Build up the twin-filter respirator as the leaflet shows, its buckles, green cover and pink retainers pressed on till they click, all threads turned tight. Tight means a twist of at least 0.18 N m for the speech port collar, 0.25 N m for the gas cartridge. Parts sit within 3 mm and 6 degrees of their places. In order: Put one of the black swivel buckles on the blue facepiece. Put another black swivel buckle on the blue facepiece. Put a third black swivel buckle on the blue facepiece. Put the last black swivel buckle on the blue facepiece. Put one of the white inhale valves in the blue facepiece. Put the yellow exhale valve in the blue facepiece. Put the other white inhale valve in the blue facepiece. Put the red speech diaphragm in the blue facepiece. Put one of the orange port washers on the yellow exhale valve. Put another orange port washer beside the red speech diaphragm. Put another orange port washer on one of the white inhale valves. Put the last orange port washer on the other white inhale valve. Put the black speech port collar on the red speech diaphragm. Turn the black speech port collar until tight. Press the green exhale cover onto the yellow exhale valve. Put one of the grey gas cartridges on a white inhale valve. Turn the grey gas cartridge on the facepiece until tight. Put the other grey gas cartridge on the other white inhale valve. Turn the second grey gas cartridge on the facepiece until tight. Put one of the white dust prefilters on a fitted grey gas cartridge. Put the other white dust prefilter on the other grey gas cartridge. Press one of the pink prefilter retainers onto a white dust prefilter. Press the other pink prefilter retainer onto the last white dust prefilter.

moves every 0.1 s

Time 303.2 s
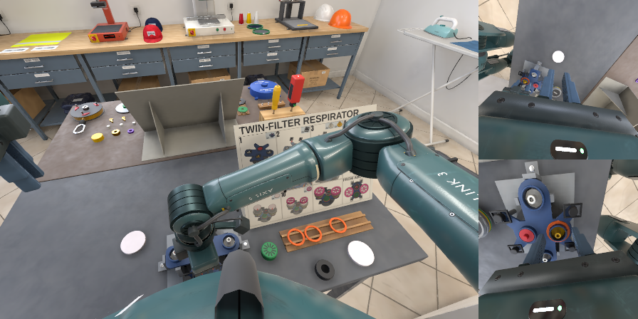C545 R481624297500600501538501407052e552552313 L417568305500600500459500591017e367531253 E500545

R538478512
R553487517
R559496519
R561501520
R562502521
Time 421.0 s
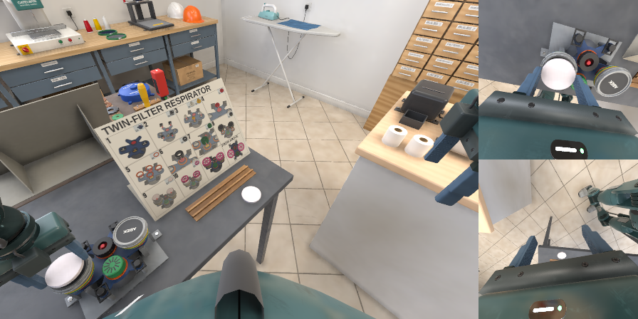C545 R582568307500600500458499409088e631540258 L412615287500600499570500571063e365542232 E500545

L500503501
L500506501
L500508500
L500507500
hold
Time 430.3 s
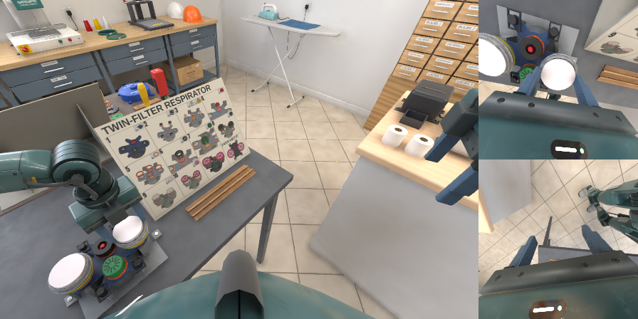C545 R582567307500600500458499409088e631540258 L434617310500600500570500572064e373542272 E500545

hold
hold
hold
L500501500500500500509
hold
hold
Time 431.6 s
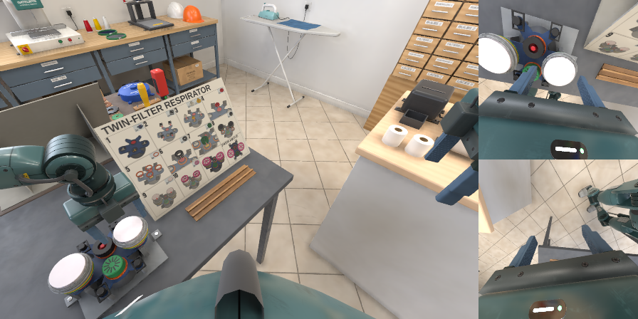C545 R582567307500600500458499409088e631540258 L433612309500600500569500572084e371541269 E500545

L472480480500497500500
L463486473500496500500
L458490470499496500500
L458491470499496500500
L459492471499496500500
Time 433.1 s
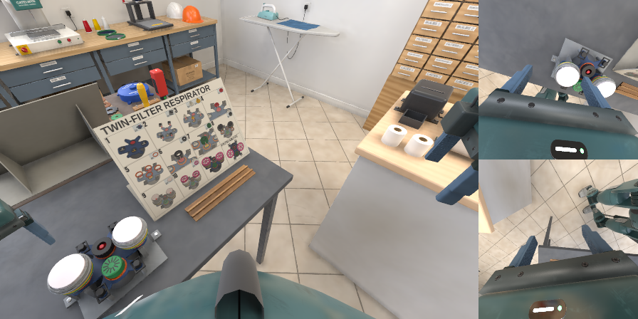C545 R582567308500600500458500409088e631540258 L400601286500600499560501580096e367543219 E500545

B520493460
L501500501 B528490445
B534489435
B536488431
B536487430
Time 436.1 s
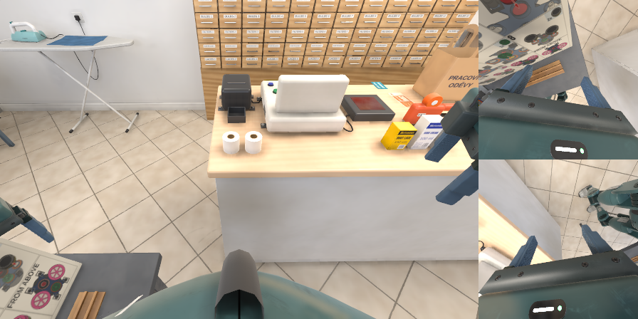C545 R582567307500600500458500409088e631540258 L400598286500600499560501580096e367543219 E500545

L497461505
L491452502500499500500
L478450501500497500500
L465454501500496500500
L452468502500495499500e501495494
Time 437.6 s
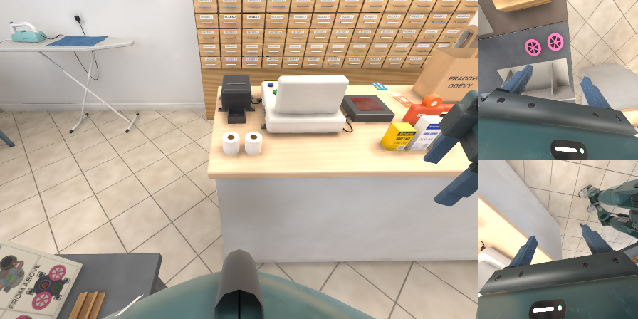C545 R582568307500600500458500409088e631541258 L332569290501600500538499593096e365537227 E500545

L492500500
hold
hold
L499512500e500504498
L499525501
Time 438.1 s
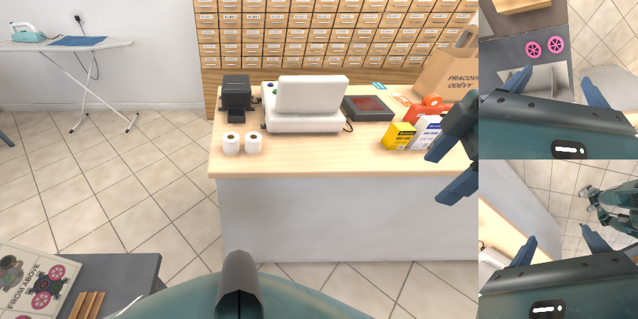C545 R582567307500600500458499409088e631540258 L331571291500600500538500593096e365536227 E500545

L500538501
L500548500
L500557499
L500560500
L499562501
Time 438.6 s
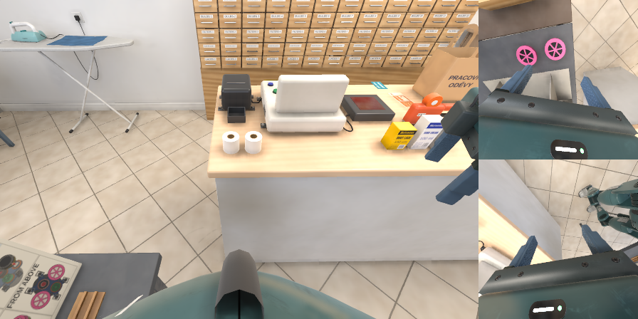C545 R582567307500600500458500409088e631541258 L331599291500600500538500593096e366536224 E500545

L499561501
L500559500
L500556500500500501500
L500546501
L500534501
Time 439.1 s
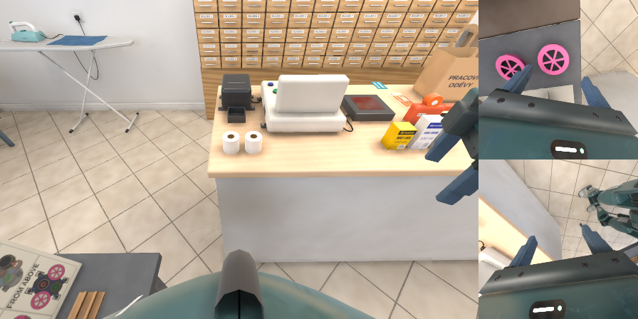C545 R582567307500600500458499409088e631541258 L331627291500600500538500593096e365538232 E500545

L500523500
L500514500
L500507500
hold
hold
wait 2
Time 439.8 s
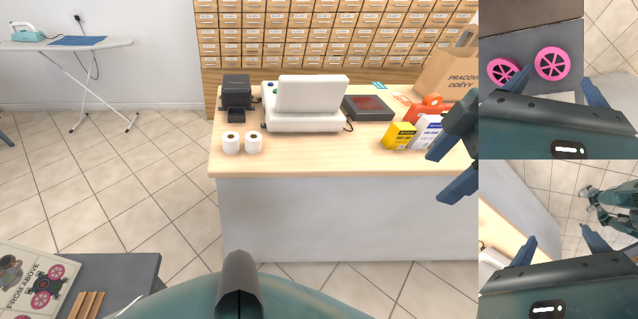C545 R582567307500600500458499409088e631541258 L331632291500600500538500593096e364540235 E500545

L496503494
L492509490
L493517492
L497522498
L500520500
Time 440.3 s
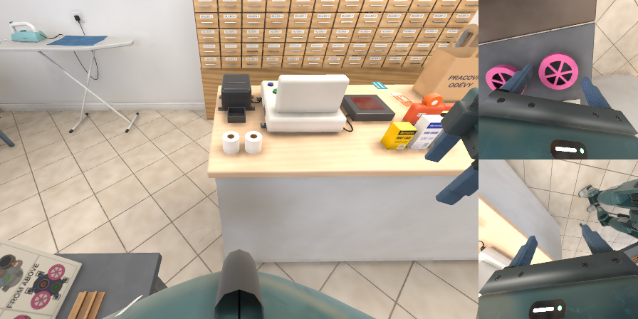C545 R582567307500600500458500409088e631541258 L329640288500600500538500593096e364541237 E500545

L501514500
L500507499
L500503500
hold
L500500500500500500473
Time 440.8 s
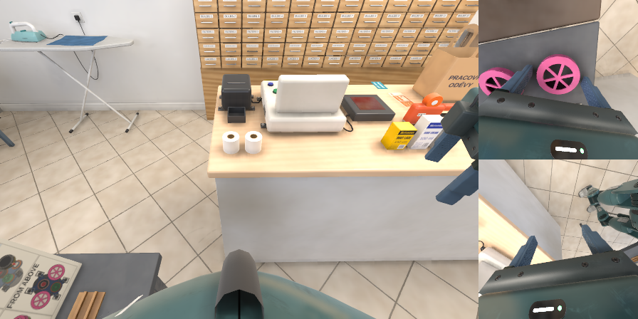C545 R582567307500600500458499409088e631541258 L329643288500600500538500593096e365543239 E500545

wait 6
L500500500500500500490
hold
hold
hold
hold
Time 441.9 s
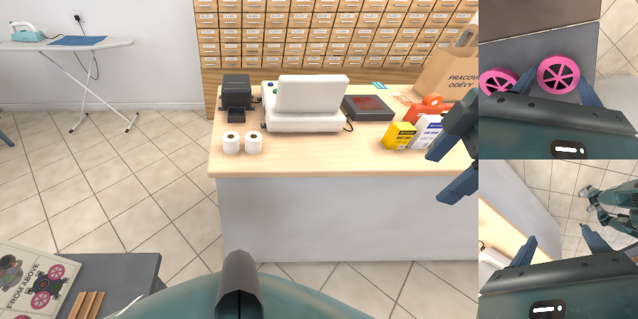C545 R582567307500600500458500409088e631541258 L329643288500600500538500593076e365543239 E500545

L500491500
L500481500
L500469500
L501458499e500491476
Re500497499 L502448498e502491471
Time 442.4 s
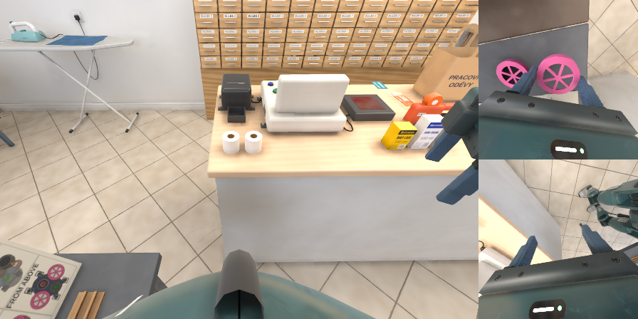C545 R582567307500600500458499409088e631540258 L329627288500600500538500593076e365538232 E500545

L503442496
L504440492500499499500
L507442488
L511443482499498500500
L516446476499498500500e510492467
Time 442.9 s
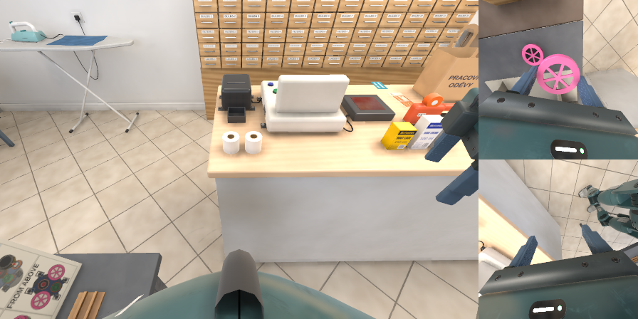C545 R582567307500600500458499409088e631540258 L333597281499600500536501593076e367534217 E500545

L522447476500498499500e511494468
L526449480500498499500e510496474
L531452482
L536454482e513487476
L540457480500501499500e517477475
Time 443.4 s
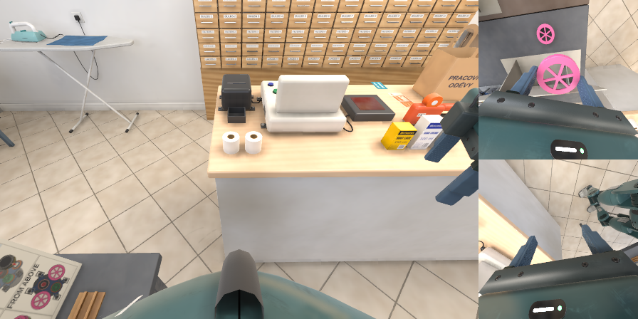C545 R582567307500600500458499409088e631540258 L348571270499600500534500594076e373530202 E500545

L543459479500502499500e521470475
L545464479500502499500e525468474
L548471478499502499500e526476473
L547490478499502499500e522494474
L542510480500502498500e517511476
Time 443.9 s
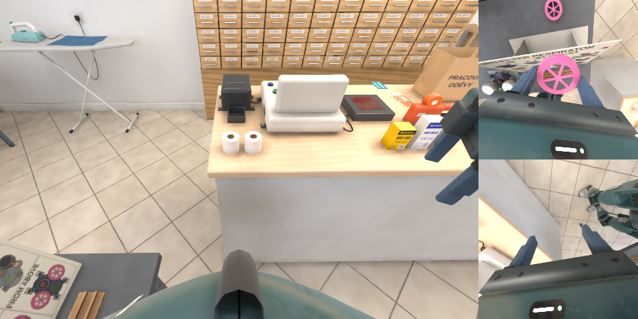C545 R582567307500600500458499409088e631540258 L371558259498600500537501593076e385519188 E500545

L527524488e511514483
L512527496
L504518500
L501507500
hold
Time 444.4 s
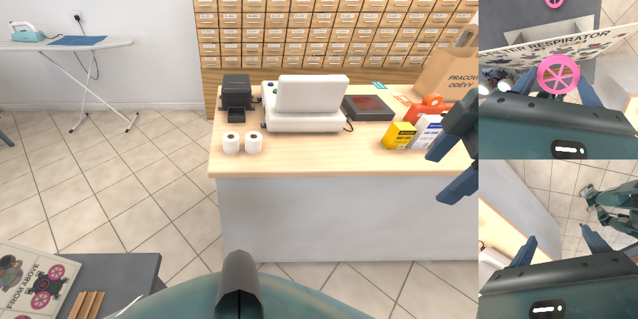C545 R582567307500600500458499409088e631540258 L377567256500600500537500593076e389523183 E500545

hold
B499500501
B494498508
B484494521
B473490536
B462486550
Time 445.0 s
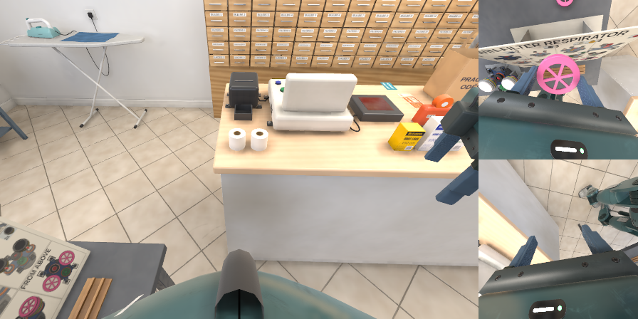C545 R582567307500600499458499409088e631540257 L377567256500600500537500593076e389523183 E500545

B454482561
B448479569
B446478573
B444477576
B446478573
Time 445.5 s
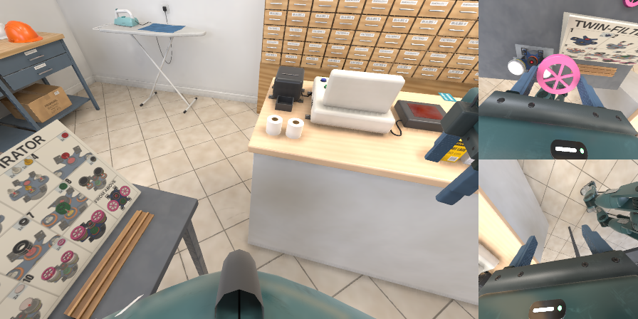C545 R582567307500600500458499409088e631540258 L377567256501600500537500593076e389523183 E500545

B450479567
B457482558
B465486548
B475491535
B485495520
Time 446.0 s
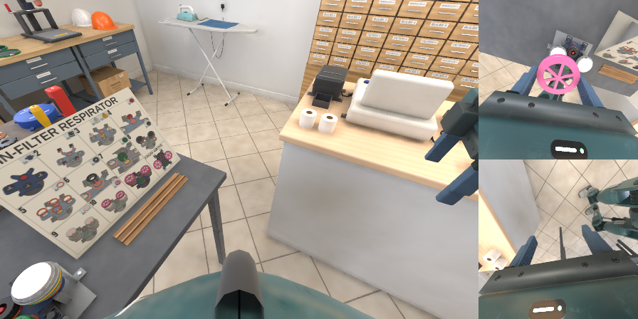C545 R582567308500600500458500409088e631540259 L377567256500600500537499593076e389523183 E500545

hold
L500500502
hold
hold
hold
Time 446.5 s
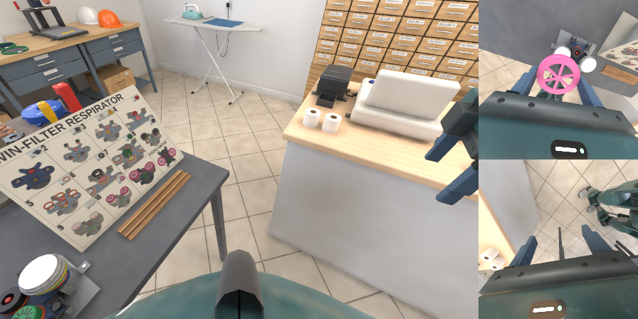C545 R582567307500600500458499409088e631540258 L377567256500600500537500593076e389523183 E500545

hold
hold
L501510499
L502522498
L504535501
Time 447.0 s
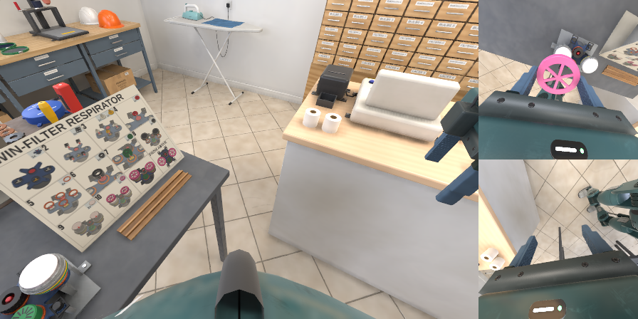C545 R582567307500600500458499409088e631540258 L377571256500600500537500593076e389524182 E500545

L506544505
L508551507
L508552507500500501500e490507509
L508552506e488507512
L507550505e487506515
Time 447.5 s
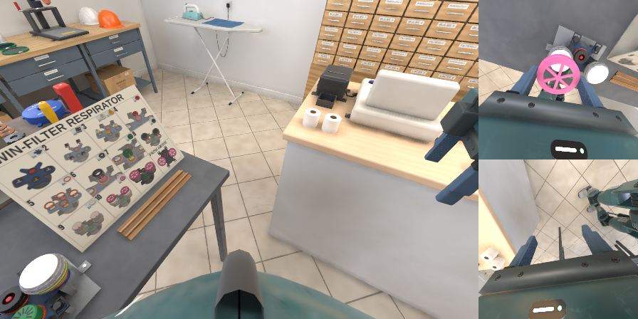C545 R582567307500600500458500409088e631540258 L381597259500600500537500593076e385527186 E500545

L505541503e489504513
L502530502e491504511
L501521501500500500500e493502509
L500514500e496504505
L500507500e498501503
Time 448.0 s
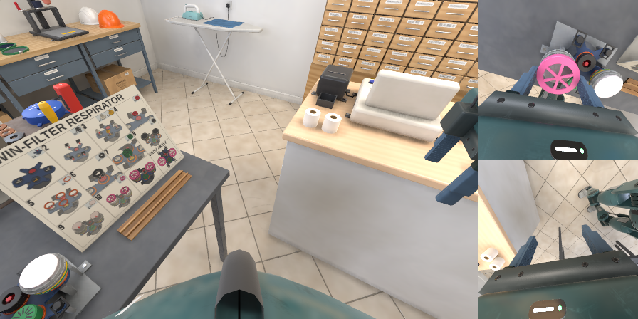C545 R582567307500600500458499409088e631540258 L382612260500600500537500593076e381529191 E500545

Le499499502
hold
hold
hold
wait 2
L499503500
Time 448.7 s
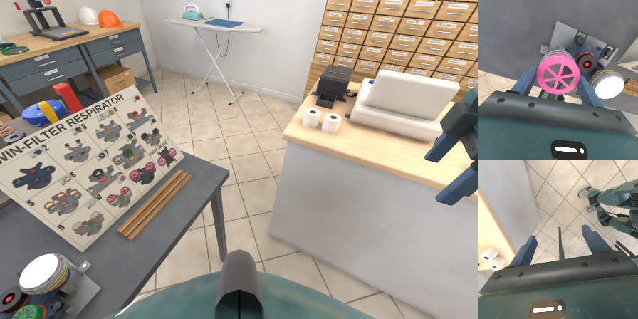C545 R582567307500600500458499409088e631540258 L382613260500600500537500593076e380528191 E500545

L498506499
L498508499
L499508500
L500508500
L500508500
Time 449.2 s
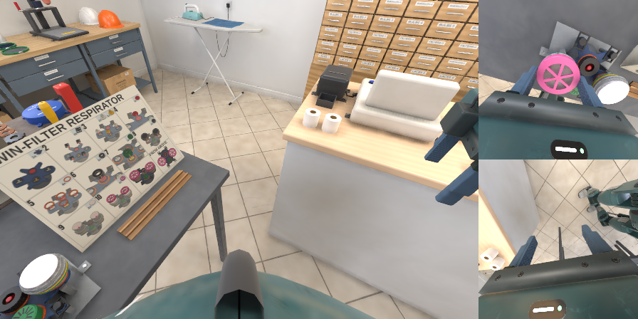C545 R582567307500600500458499409088e631540258 L382617260500600500537500593076e379529193 E500545

L500509500e498504502
L500510500e497504504
L500513500e496505505
L500517500
hold
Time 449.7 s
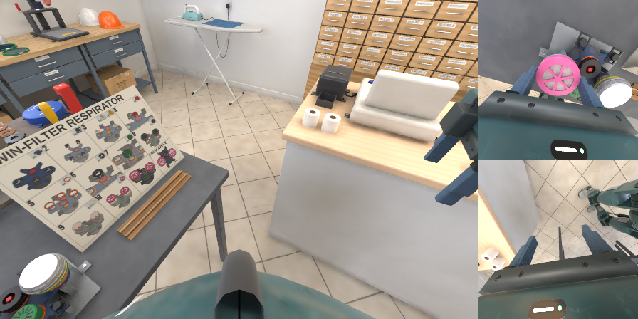C545 R582568308499600500458500409088e631540258 L381619260499600500537500593076e378530194 E500545

L500513500
L500512500499501500500
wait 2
L500506500
L500502500499501500510
L500501500
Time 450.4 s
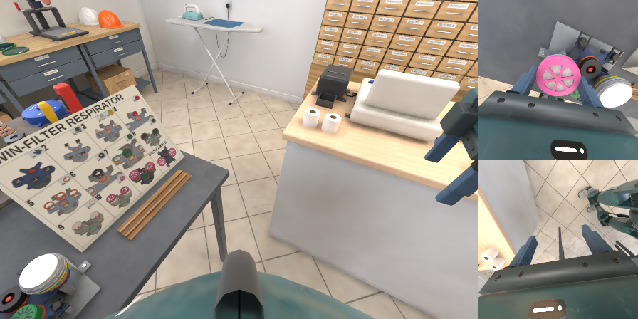C545 R582567307500600500458499409088e631540258 L382619260500600500537500593078e379530193 E500545

L500501500
hold
hold
hold
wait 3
L499500501
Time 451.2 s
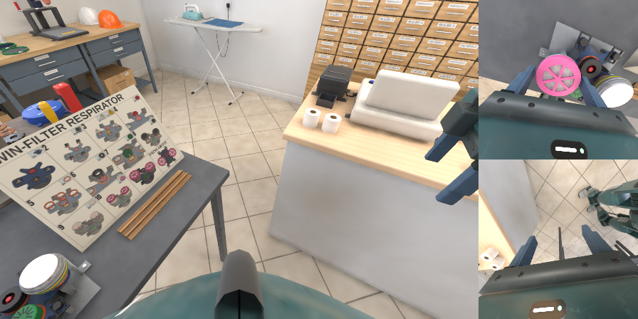C545 R582567307500600500458500409088e631540258 L382619260499600500538500593086e378530194 E500545

hold
hold
hold
L500498500
L500496500500500500483
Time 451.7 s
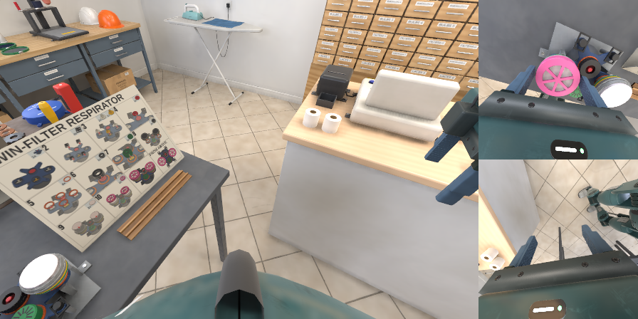C545 R582567307500600500458499409088e631540258 L382619260499600500538500593086e378530194 E500545

hold
hold
hold
L501500500
L501498500
L500497500500500499490
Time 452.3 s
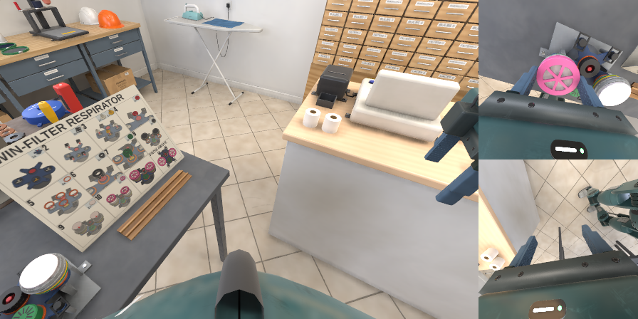C545 R582567307500600500458500409088e631540258 L382618260499600500538501593076e379529193 E500545

L500497500
hold
hold
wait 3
L500496500
L500492500
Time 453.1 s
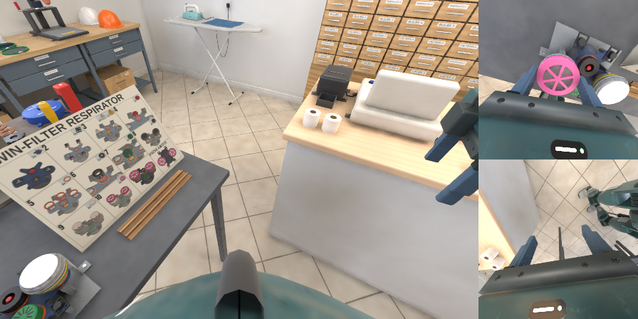C545 R582567307500600500458499409088e631540258 L382616260500600500538500593076e379529193 E500545

L500491500
L500492500
L500495500
hold
L500499500
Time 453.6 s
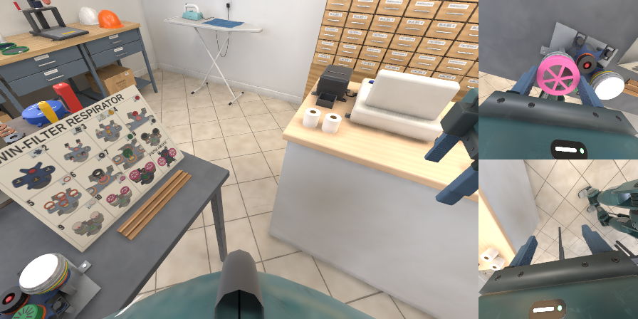C545 R582567307500600500458499409088e631540258 L382613260500600500538500593076e380528192 E500545

hold
L500500500
hold
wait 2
L500504500e499503501
L500507500e498504502
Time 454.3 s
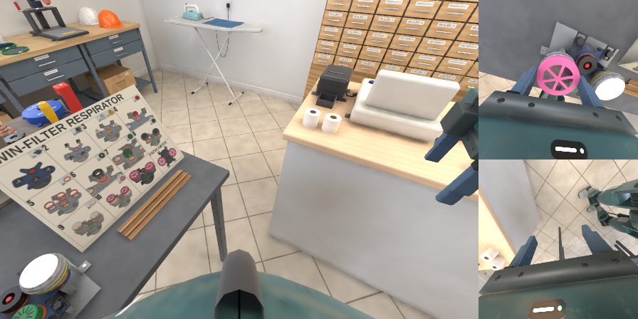C545 R582567307500600500458499409088e631540258 L382614260500600500538500593076e380528192 E500545

L500509500e498504502
L499508500
L500508499
L500508500
L500509500
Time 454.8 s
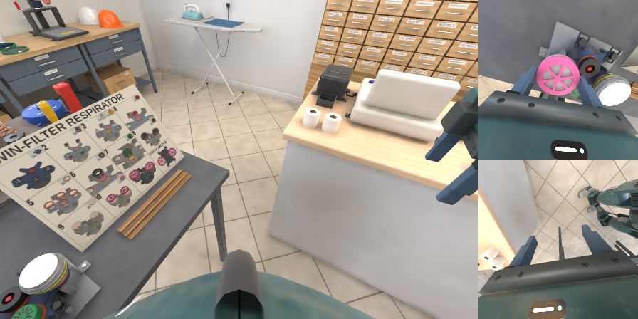C545 R582567307500600500458499409088e631540258 L382618260500600500538500593076e379529193 E500545

L500510500
L500514500
L500517500
L500518500
hold
hold
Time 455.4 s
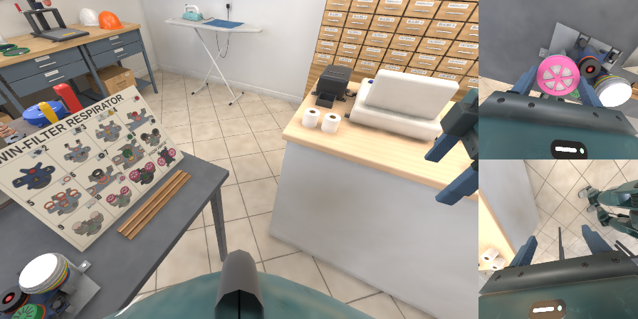C545 R582567308499600500458500409088e630540259 L381618260499600500538500593076e377529194 E500545

hold
L500510500
L500504500
L500501500
L500499500
L501498500e500501500
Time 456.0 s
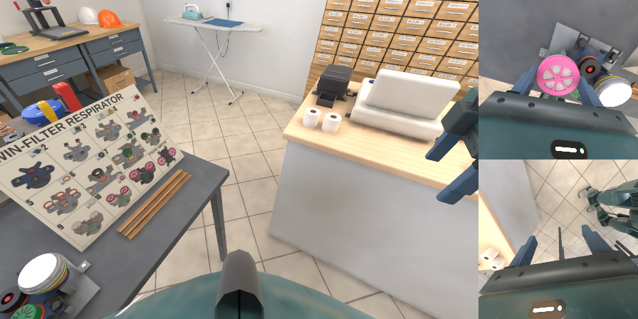C545 R582567307500600500458499409088e631540258 L382618260500600500538500593076e379528193 E500545

L501497500e501502498
hold
hold
hold
hold
L500500501
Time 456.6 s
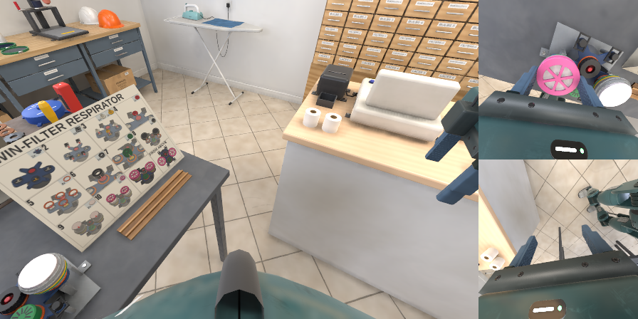C545 R582567307500600500458500409088e631540258 L382618260500600499538501593076e379529193 E500545

L500501501501500500510
hold
hold
hold
hold
hold
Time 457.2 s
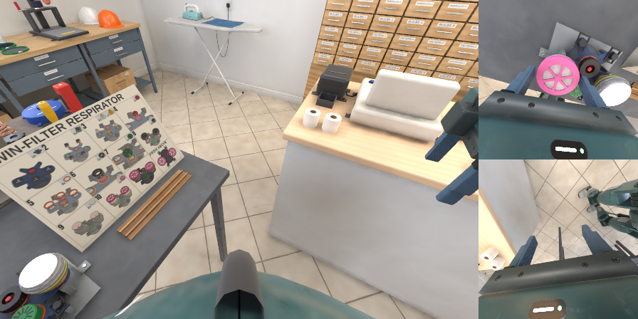C545 R582567307500600500458499409088e631540258 L382618260500600500538500593086e379529193 E500545

L501491499
L499480500
L492470504
L484464510500500500509e502500497
L474463516e496504505
